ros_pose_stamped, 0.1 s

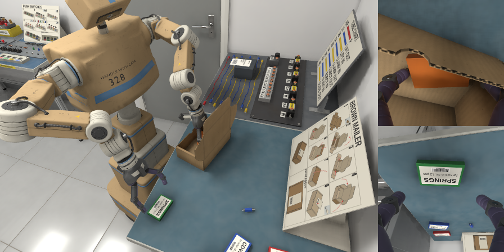R 503 -323 928, 44 4 -90, -9 100 0, 101, tips 0 -59 146, 0 59 146. L 469 40 868, 17 7 -98, -39 92 0, 91, tips 0 54 146, 0 -53 146. Base. Camera 895 -563 1643, -47 55 -69, 81 59 -8
right_pose: {position: {x: 0.5031, y: -0.3226, z: 0.9276}, orientation: {x: -0.042, y: 0.973, z: 0.010, w: 0.225}}
right_gripper: {position: 0.1015}
right_thumb: {thumb_x: 0.0000, thumb_y: -0.0593, thumb_z: 0.1461}
right_index: {index_x: 0.0000, index_y: 0.0587, index_z: 0.1464}
left_pose: {position: {x: 0.4691, y: 0.0398, z: 0.8683}, orientation: {x: -0.198, y: 0.976, z: 0.019, w: 0.092}}
left_gripper: {position: 0.0912}
left_thumb: {thumb_x: 0.0000, thumb_y: 0.0545, thumb_z: 0.1459}
left_index: {index_x: 0.0000, index_y: -0.0533, index_z: 0.1460}
base: {forward: 0.0000, left: 0.0000, turn_left: 0.000}

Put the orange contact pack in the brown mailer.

right_pose: {position: {x: 0.5035, y: -0.3226, z: 0.9273}, orientation: {x: -0.042, y: 0.973, z: 0.010, w: 0.225}}
right_gripper: {position: 0.1019}
right_thumb: {thumb_x: 0.0000, thumb_y: -0.0595, thumb_z: 0.1459}
right_index: {index_x: 0.0000, index_y: 0.0591, index_z: 0.1464}
left_pose: {position: {x: 0.4689, y: 0.0402, z: 0.8662}, orientation: {x: -0.199, y: 0.975, z: 0.021, w: 0.091}}
left_gripper: {position: 0.0892}
left_thumb: {thumb_x: 0.0000, thumb_y: 0.0516, thumb_z: 0.1459}
left_index: {index_x: 0.0000, index_y: -0.0508, index_z: 0.1470}
base: {forward: 0.0001, left: 0.0000, turn_left: 0.000}
